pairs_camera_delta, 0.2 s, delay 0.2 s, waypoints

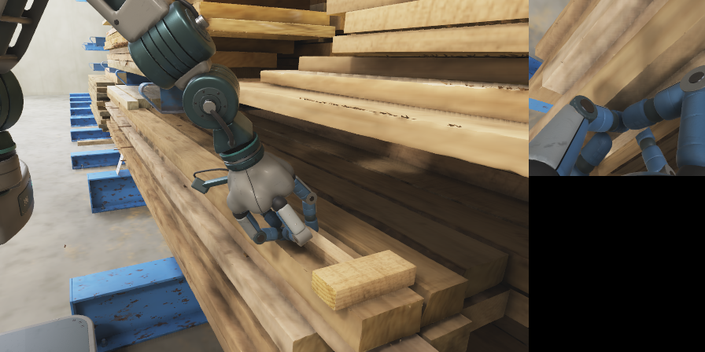R 38 102 599, 40 79 47, 80 -55 25, 16, tips 0 8 144, 20 0 125, 0 43 164, -20 0 125. Camera 938, 2 -95 -30

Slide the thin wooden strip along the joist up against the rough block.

position x=+0 y=+0 z=+0 rotation rx=+0.0 ry=+0.1 rz=+0.1 grip=+13 thumb thumb_x=+0 thumb_y=+8 thumb_z=-4 index index_x=+0 index_y=+0 index_z=+0 middle middle_x=+0 middle_y=+21 middle_z=+0 ring ring_x=+0 ring_y=+0 ring_z=+0
